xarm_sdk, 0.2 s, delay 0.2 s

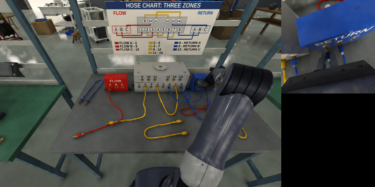R 627 -268 57, 48 0 -88, 0 -100 0, 15. Base. Head 0 44. Camera 23 152 585, 72 0 -69, 0 -100 0
arm.set_servo_cartesian([626.8, -268.4, 57.1, -179.8, -28.4, -0.2])
arm.set_gripper_position(114)
base.move(0.0, 0.0, 0.0)
head.move(-0.1, 43.6)

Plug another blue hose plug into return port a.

arm.set_servo_cartesian([641.2, -268.4, 58.2, -179.9, -28.9, -0.1])
arm.set_gripper_position(0)
base.move(0.1, 0.0, 0.0)
head.move(-0.2, 43.7)
